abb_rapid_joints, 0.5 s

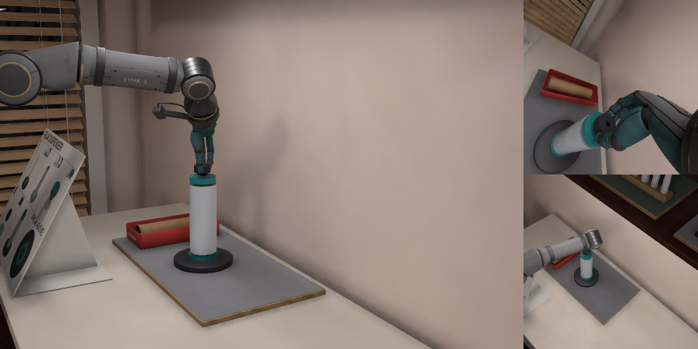R joints 12 59 2 38 34 69 -74, 655 -19 988, 0 0 -100, 59 80 0, 29, tips 13 19 104, 18 61 105, 3 60 105. Torso joints 554. Base. Camera 148 -1105 1241, 50 84 -22, 86 -51 1
MoveAbsJ [12.4,58.9,1.9,38.4,33.8,69.1,-73.8], vmax, fine, tool0;
g_MoveTo 28.9;
Set_thumb [13.0,19.4,104.2];
Set_index [17.6,61.3,105.5];
Set_middle [3.0,60.4,104.8];
Set_torso [554.0];
Set_base [0.0,0.0,0.0];

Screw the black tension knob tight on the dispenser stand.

MoveAbsJ [2.5,42.4,-8.4,67.2,33.6,41.4,-47.0], vmax, fine, tool0;
g_MoveTo 13.9;
Set_thumb [14.0,38.0,99.3];
Set_index [17.6,44.3,101.5];
Set_middle [4.1,53.8,103.0];
